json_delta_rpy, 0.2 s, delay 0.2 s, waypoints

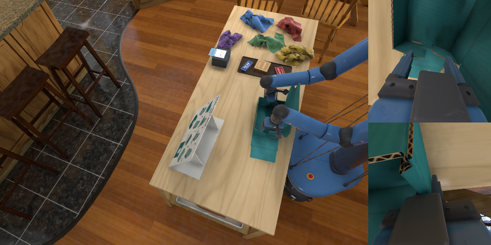R 465 -111 32, -47 1 -88, -3 -100 1, 13. L 509 120 83, 1 -6 -100, -100 -4 -1, 75. Base. Camera 768 808 1296, 17 -47 -87, -97 -22 -7

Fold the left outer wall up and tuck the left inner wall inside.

{"right": {"position": {"x": -2.0, "y": -0.4, "z": -21.3}, "rotation": {"roll": -0.9, "pitch": 2.4, "yaw": 0.5}, "grip": 0.12}, "left": {"position": {"x": -0.6, "y": 0.2, "z": -8.6}, "rotation": {"roll": 0.2, "pitch": 0.2, "yaw": -0.1}, "grip": 0.81}, "base": {"forward": 0.0, "left": 0.1, "turn_left": 0.0}}
